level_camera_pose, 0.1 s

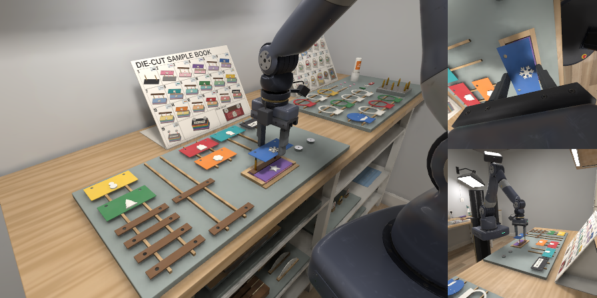R 117 339 603, 0 100 1, 68 0 -73, 57. Base. Camera 428, -1 50 87, 100 2 0
R529585401500600501568500427057 B500500500

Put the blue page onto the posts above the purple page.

R530585399500600500568500427053
